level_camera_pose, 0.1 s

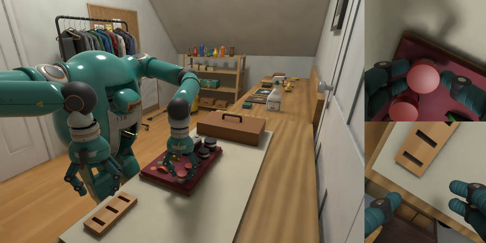R -220 345 411, -1 100 0, 99 0 15, 54, tips 0 -36 145, 12 35 146, -12 35 146. L -10 431 587, 1 100 -3, -99 2 12, 34, tips 0 25 144, 12 -25 146, -12 -27 146. Base. Camera 508, -1 37 93, 100 2 0
R445586353499600500599500515054t500500500i500500500m500500500 L497608397501600497401502512034t500500500i500500500m500500500 B500500500

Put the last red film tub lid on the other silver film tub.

R445586353500600500599500515054i500499500m500499500 L498605397501600497401502512043t500506500i500495500m500496500
